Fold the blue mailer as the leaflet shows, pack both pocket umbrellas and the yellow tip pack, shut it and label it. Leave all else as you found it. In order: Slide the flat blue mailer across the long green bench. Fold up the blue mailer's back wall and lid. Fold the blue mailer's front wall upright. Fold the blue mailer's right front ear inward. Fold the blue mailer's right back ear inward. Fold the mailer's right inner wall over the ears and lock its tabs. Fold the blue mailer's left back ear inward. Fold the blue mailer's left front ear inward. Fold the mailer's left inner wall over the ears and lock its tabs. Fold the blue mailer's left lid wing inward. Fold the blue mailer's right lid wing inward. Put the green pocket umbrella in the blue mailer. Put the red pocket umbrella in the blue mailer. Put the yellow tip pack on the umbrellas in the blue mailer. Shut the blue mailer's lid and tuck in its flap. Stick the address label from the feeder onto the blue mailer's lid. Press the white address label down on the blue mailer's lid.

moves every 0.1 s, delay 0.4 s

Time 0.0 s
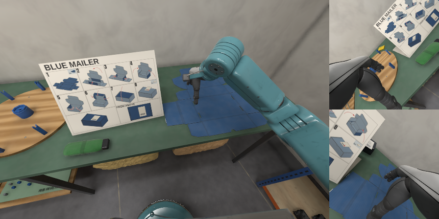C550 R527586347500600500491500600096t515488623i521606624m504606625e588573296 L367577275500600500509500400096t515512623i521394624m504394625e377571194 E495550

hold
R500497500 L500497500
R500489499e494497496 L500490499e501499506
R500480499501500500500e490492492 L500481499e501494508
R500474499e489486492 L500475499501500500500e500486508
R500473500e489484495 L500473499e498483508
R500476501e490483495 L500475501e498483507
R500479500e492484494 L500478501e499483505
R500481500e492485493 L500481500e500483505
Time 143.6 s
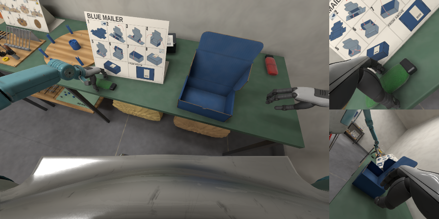C563 R606605310468593520418462542033t515523624i521571625m504571625e614589233 L407639363499600500473500404078t515500625i521407625m504407625e382562277 E500563

Lt500490500i500512500m500512500
Lt500497500i500502500m500501500
Lt500487499i500506499m500502499
Lt501477496i499511497m500504497
Lt501475496i499513498m500506498
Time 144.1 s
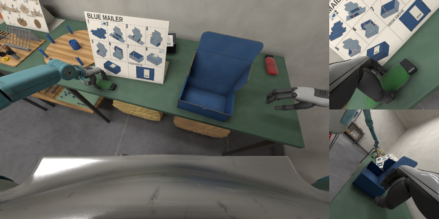C563 R606605310468593520418462542033t515523624i521571625m504571625e614589232 L407639363499600500473500404052t515489625i521422626m504421626e382562277 E500563

Lt502474495i499516497m501510498
L500496501i500517497
L500491501
L500479501
L500466500e490482496
L500466499
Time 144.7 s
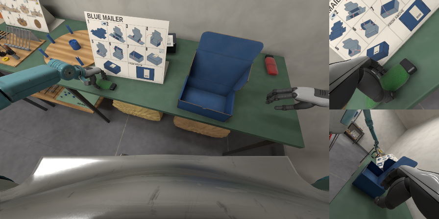C563 R606605310468593520418462542033t515523624i521571625m504571625e614589233 L407639363499600500473500404050t515487625i521422625m504421625e382562277 E500563

L500481499
hold
hold
L521493494500502499500
L543486488500505499500
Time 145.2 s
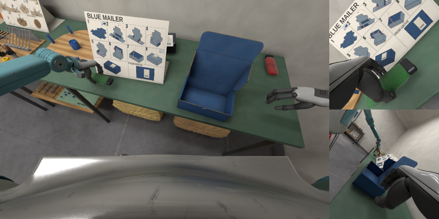C563 R606605310468593520418462542033t515523624i521571625m504571625e614589233 L407627363499600500473500404050t516487624i522422625m505421626e378556275 E500563

L553484485500507500500
L553487485500507500500
L554490485500507500500
L555493485500508500500e512502514
L555496485500509500500
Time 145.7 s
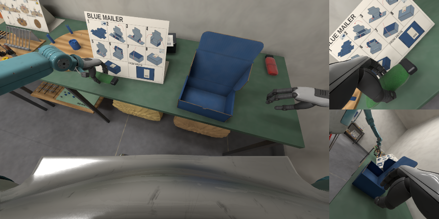C563 R606605310468593520418462542033t515523624i521571625m504571625e614589233 L418623360500600500469500405050t516487624i522422625m505421626e378555275 E500563

L554498484500510500500
L554501483499510500500
L553502482499510500500
L553502479500511499500
L552500477500510499500e522507516
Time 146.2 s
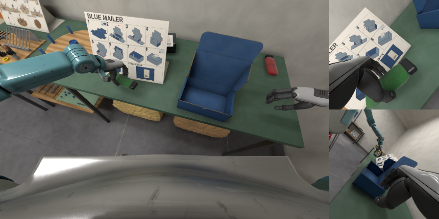C563 R606605310468593520418462542033t515523624i521571625m504571625e614589233 L446619352499600501456500410050t516487624i522422625m505421626e383557280 E500563

L550496475500509500500
L549492475500507500500
L549486477500502500500
L549481480500497500500
L550481481500495500500e542503519
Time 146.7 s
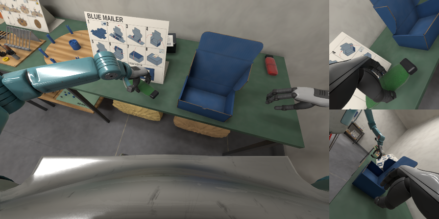C563 R606605310468593520418462543033t515523624i521571625m504571625e614589233 L474620342500600500440500420050t516487624i522422625m505421626e394562289 E500563

L551485482500495500500e547502518
L553488483500495500500e551503515
L554491485500495500500e555503511
L555494487500494499500e557503507
L555497489500494500500e559502503
